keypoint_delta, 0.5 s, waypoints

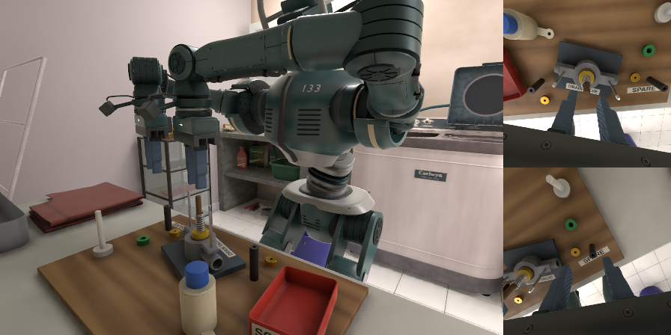R -229 141 625, 0 100 -1, -55 1 84, 43. L -106 142 507, 0 100 1, -54 0 84, 29. Base. Camera 1125, 0 23 97, 100 0 0

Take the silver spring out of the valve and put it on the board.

R500500500500500500500500500 L503577500498499501499499501 B500500500
